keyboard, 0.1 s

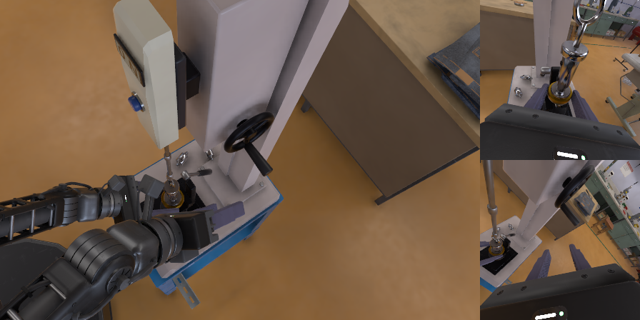R 57 704 164, 63 65 42, 74 -67 -7, 46. L -54 1010 262, 80 55 23, 27 0 -96, 56. Camera 1874, 11 93 34, 99 -12 0

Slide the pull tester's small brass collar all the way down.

R> d3 r4 w4 q3 l3 L> d1 f1 w1 x13
